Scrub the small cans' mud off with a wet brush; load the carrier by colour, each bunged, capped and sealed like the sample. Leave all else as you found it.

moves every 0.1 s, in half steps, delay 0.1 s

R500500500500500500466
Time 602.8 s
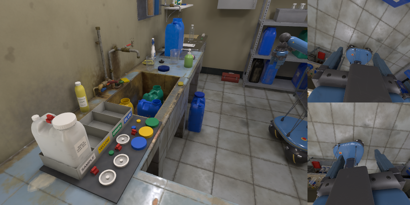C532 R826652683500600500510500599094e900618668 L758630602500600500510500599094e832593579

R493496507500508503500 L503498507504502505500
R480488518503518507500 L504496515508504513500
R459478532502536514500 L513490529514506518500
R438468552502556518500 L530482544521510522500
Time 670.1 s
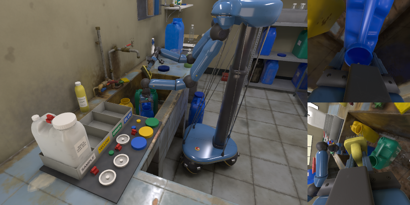C532 R485642614458558431467562572024e587624641 L485692530500600499599501515080e565630530

hold
L501500498
hold
hold
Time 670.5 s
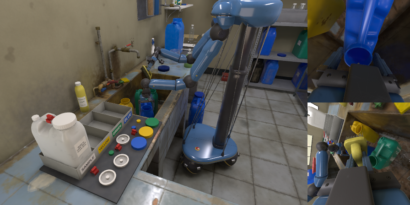C532 R485643614458558431467562572024e587624641 L485692530500600499599501515094e565630530

hold
L500488500
L500472500
L497450498500494500500
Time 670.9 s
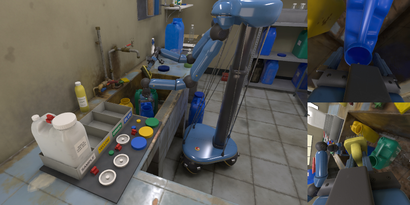C532 R485642614458558431467562572024e587624641 L485690530499600499599501515094e566630529

L492434494502484501500
L481432486504464505500
L469440478506446509500
L458454472507430510500
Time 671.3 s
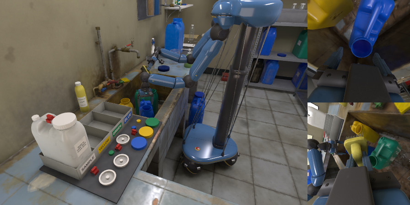C532 R485642614458558430467562572024e587624641 L482677527497600500594503534094e564629529

L453466469510422510500
L455472467515420511500
L455474467516418512500
L455474467517418510500
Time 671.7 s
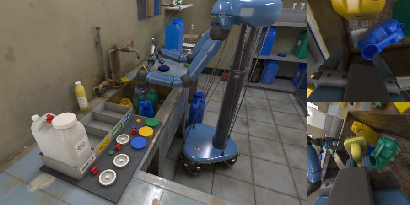C532 R485643614458558431467562572024e587624641 L472670521487599505558504581094e559626526

L455476467519420508500
L453476466520420510500
L455476467523420509500
L456476468524424508500
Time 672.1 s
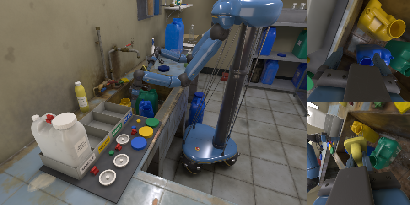C532 R485642614458558431467562572024e587624641 L462664513476597508500491600094e554623522

L461478472524432505500
L470482476519448504500
L481488486512466504500
L492494494506484502500
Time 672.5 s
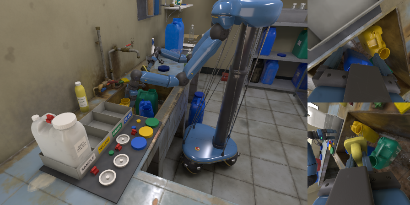C532 R485642614458558431467562572024e587624641 L454660508468594511457475587094e550620518

hold
hold
hold
hold
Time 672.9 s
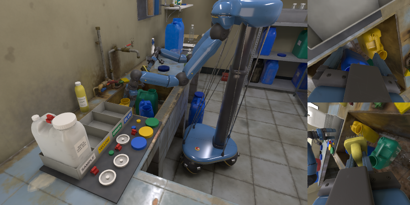C532 R485642614458558431467562572024e587624641 L453660507467594511454474585094e549620517

B500500499
B500503490
B500508474
B501514457
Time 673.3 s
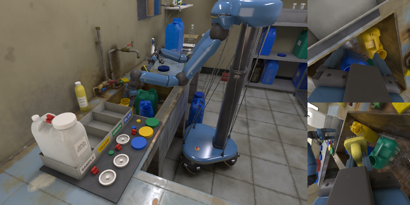C532 R485642616456558431469562572024e587624641 L452660510467594512456474586094e549620518

B501518445
B501520439
B501520439
B502517446
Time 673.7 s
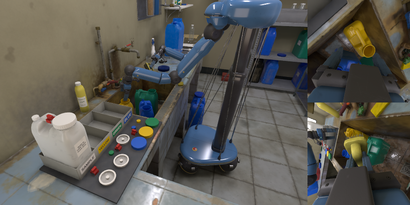C532 R492642634445558440482562577024e595624641 L440660535470594517471474592094e538620526

B501513458
B501508474
B500503490
hold
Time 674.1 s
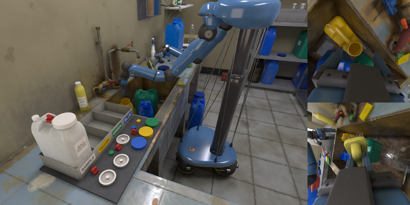C532 R497643645439558446490562578024e602624640 L435660553472594520481474595094e530620534

hold
hold
hold
hold
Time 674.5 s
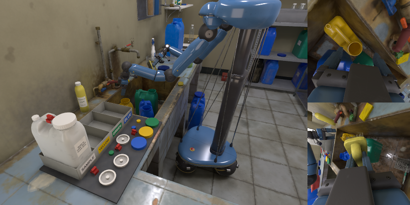C532 R497642645439558446490562578024e602624640 L435660553472594520481474595094e530620534

R500502500 L500502500
R500512500e500512500 L500512500e500512500
R501528498e500530500 L501528498e500530500
R501542498e500542500 L500542500e500542500
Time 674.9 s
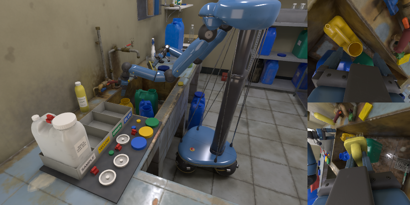C532 R497645645439558446490562578024e602625640 L435662553472594520481474595094e530621534

R500548500e500544500 L500548500e500544500
R500548500e500542500 L500548500e502544501
R502540501e500540500 L500540500e500542500
R502524501e499536502 L502524501e497536500
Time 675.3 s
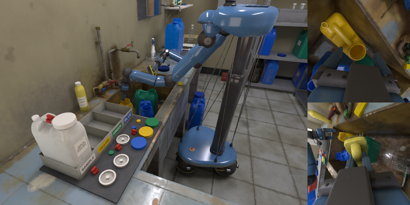C532 R497655645439558446490562578024e602635640 L435673552472594520481474595094e530630534

hold
hold
hold
L501502498
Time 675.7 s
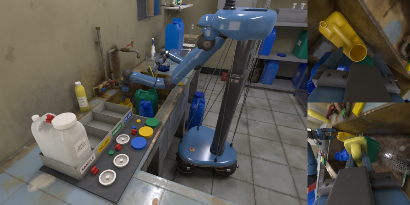C532 R497657645439558446490562578024e602639640 L435674553472594520481474595094e530635534

hold
L500502500500496497500
L502504504500484493500
R501500498 L504506508500468483500
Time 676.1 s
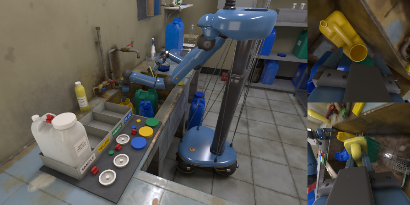C532 R497657645439558446490562578024e602639640 L435675553473594520478474594094e530634534

L506508512498446472500
L507510515495428467500
L509512519492420467500
L508510516489424470500
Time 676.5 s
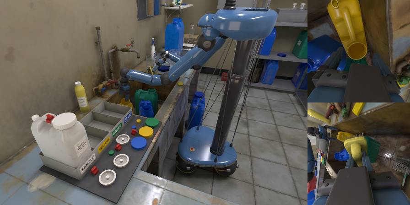C532 R497657645439558446490562578024e602639640 L437677555487599508435485575094e524629538

L506506512491442479500
L506502509494464488500
L502500504496484495500
hold
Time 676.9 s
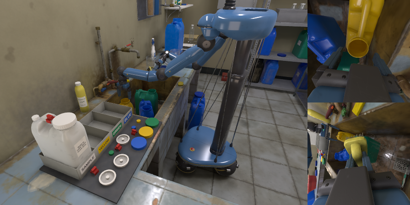C532 R497657645439558446490562578024e602639640 L438679558500600500411500545094e517621542

hold
L501510498
L503524500502502501500
L504536498
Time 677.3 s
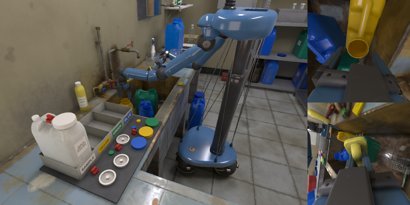C532 R497657645439558446490562578024e602639640 L438681558500600500411500545094e516620543

L504544498502502501500
L503542500
L501536498
L500524500
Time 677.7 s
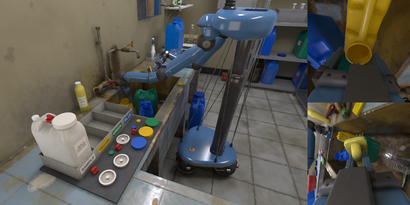C532 R497657645439558446490562578024e602639640 L438690558500600500411500546094e517621542

L500516500500500500460
L500506500500500500460
L500500500500500500460
hold
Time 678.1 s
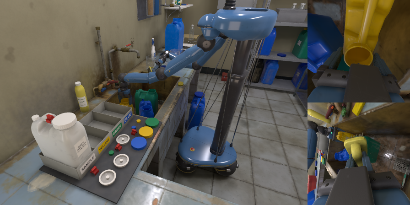C532 R497657645439558446490562578024e602639640 L438693558500600500411500546094e516620542

L500498500500500500460
L503502500500500500490
L501502498500500500490
L501494498500500500490
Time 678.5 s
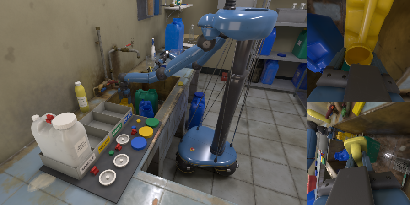C532 R497657645439558446490562578024e602639640 L438692558500600500411499546076e516620543

L501480498500500500490
L504450501504496501500
L512424501509494504500
L524410500516488509500
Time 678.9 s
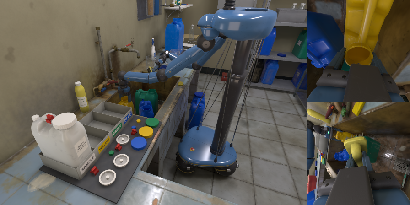C532 R497658645439558446490562578024e602639640 L439685558500600503410498544076e517622542

L534406500525480510500
L545404496535476513500
L554400490541472515500
R495494489502496501500 L564396487547474517500
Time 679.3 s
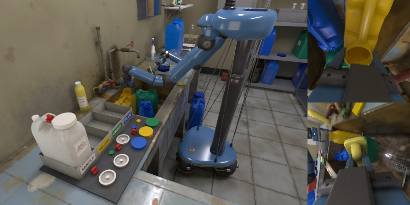C532 R497658645439558446490562578024e602639640 L447665558489596525406482528076e527632536

R486486475504490505500 L571394484552480517500
R472472450507482510500 L573394484553480516500
R457458422511472515500 L571396484555476513500
R451452408512466518500 L561406484558466502500
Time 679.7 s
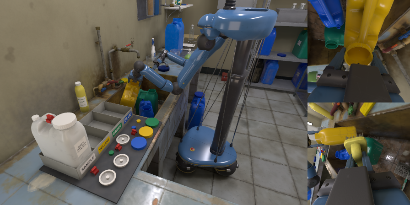C532 R492653637442557442478558579024e599638640 L463642554472577557406466500076e542642527

R448450404510466520500 L548420485561456487500
R457456420509474519500 L535438488559450473500
R470470446506482512500 L524454490555448465500
R485484472503490507500 L515468493543458467500
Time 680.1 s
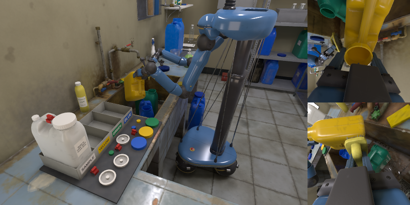C532 R482644618448555434454547575024e588631635 L472627551457552574411489456076e555648522

R497492490 L511480495529472477500
L507488497517484487500
hold
hold
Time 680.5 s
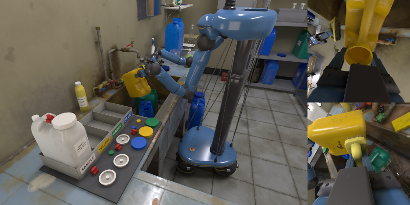C532 R480642616449554433451545574024e585629635 L474623550451546574421512440076e561649523

R501502496
R500518466498500499500 L500498500
R502536432 L500498500503500502500
R503546411498500499500
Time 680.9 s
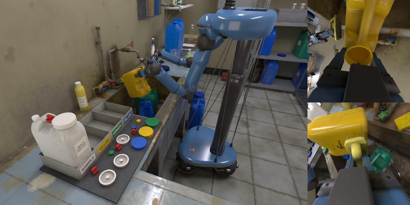C532 R480645610450554433451546574024e586630633 L474623550451546574421512440076e561649523

R500544404498500499500
R494522417498500499500
R491492434
R508458437
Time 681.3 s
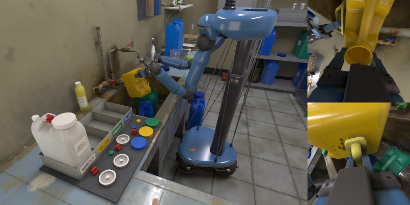C532 R479652591450554432452547574024e588632625 L474623550451545574421512440076e561649523

R531434433 L503496502503502500500
R543424430
R538432436
R506484485
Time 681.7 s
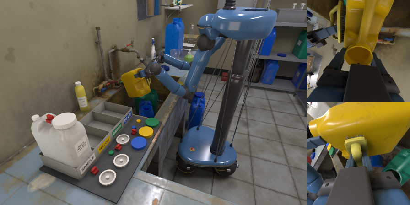C532 R486639578450554433452547574024e590635619 L473623550449545573422511439076e561649523

R471542541
R455570569
R460564565
R492510514
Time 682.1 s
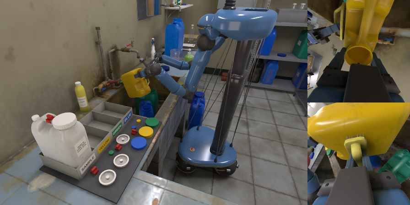C532 R480647585450554432451548573024e588633621 L473623550449545573422511439076e561649523

R528452458
R543424430
R538432436
R505484486
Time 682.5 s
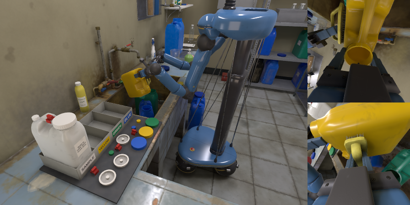C532 R485638578450554433452547574024e589634619 L474623549449545573422511439076e561649523

R471542541
R456570572
R460564565
R493510513
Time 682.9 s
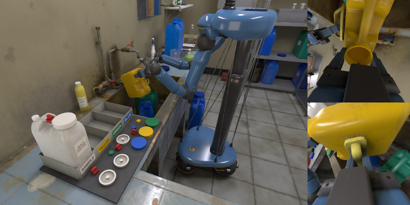C532 R480647586450554432451548573024e588633621 L473623550449546573422511439076e561649523

R527450455 L509496501
R543422427
R538430434
R505486486
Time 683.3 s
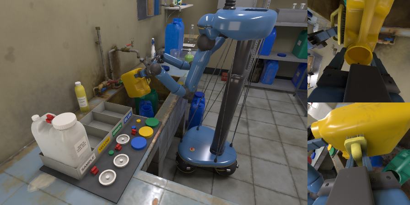C532 R485638578450554433452547574024e589634619 L474623549449545573422511438076e561649523

R472542542
R455570569
R462562564
R495508511
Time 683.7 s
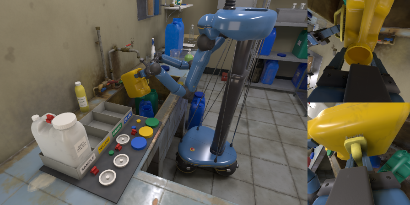C532 R480646586450554432451548573024e587633621 L473623550449546573422511438076e561649523

R527450455
R543424427
R537430435
R505486486
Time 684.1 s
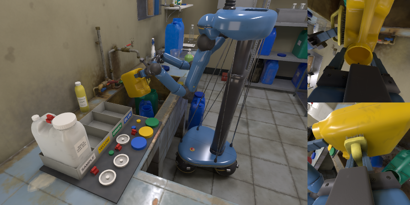C532 R485637578450554433452547574024e588633619 L474623549449545573422511438076e561649523

R474542540
R457570570
R460570572
R489546566
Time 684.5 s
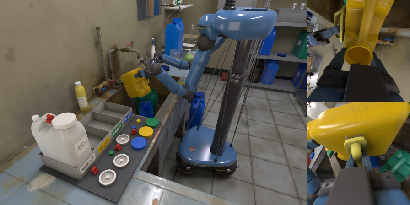C532 R479646587450554432451548573024e587632621 L473623550449546573422511439076e561649523

R519518566
R522490580
R508472592
R500468589
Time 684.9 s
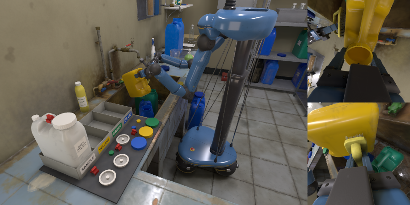C532 R481648603450554432451547574024e588632628 L474623550451545575421512441076e561649523

R499476570
R499486539
hold
hold
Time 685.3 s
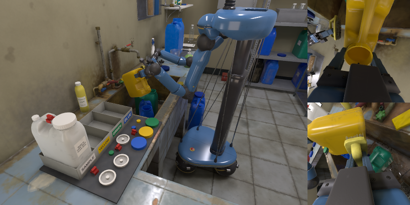C532 R481644616450554432452548573024e585629635 L474623550451545575421512440076e561649523

hold
L498478506
L494460515502498501500
L493454517
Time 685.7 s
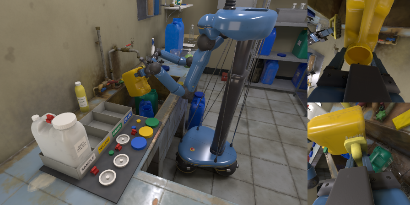C532 R481644615450554432452547574024e585629635 L474620551451545575421512440076e560649522

L494458515
L497472508
L500488503
hold
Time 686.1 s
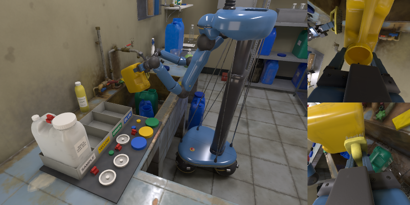C532 R481644615450554432452547573024e585629635 L472614554450545574421512440076e553647522

hold
hold
hold
hold
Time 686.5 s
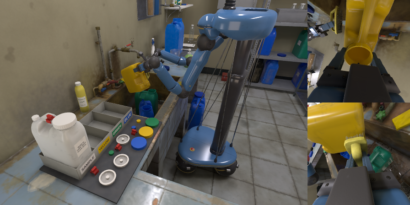C532 R481644615450554432452547573024e585629635 L472614554450545574421512440076e553647522

L503496500
hold
hold
hold
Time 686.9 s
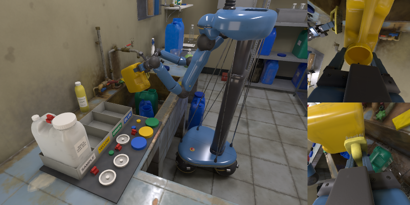C532 R481644615450554432452547573024e585629635 L472614554450545574421512440076e553647522

B500497505
B501491518
B502482535
B503474550
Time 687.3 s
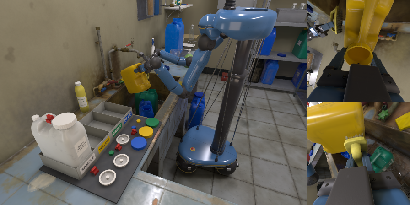C532 R480644612453554431449547572024e585629635 L474614550448545572423513437076e555647522

B503469559
B504468561
B504471555
B503478543
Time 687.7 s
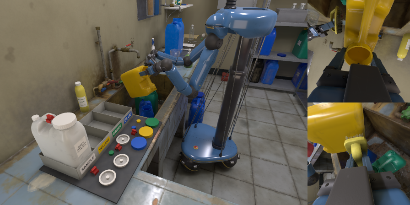C532 R480644597466554423437547561024e578629638 L485613535436545562436512424076e569647521

B501487527
hold
hold
hold
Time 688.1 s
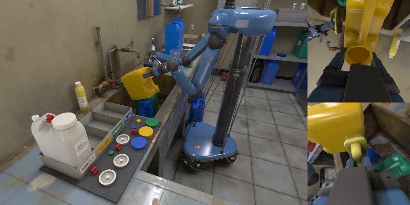C532 R480644591471554421433548557024e575629639 L489614530432545557441512420076e576647522

hold
hold
hold
hold
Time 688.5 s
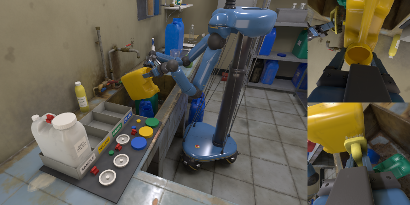C532 R480644591471554421433547557024e575629638 L489614529432545558441512420076e575647521

hold
hold
R499496519499508494500
R496494544497518488500
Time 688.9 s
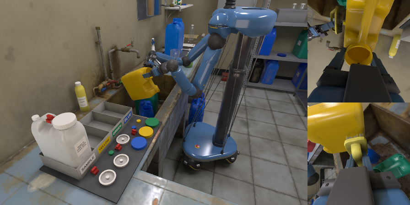C532 R480644591471554421434548558024e575629638 L489614529432545558441512420076e576647521

R491490577494530481500
R487486604493540475500
R484482619493546475500
R482480625494548478500
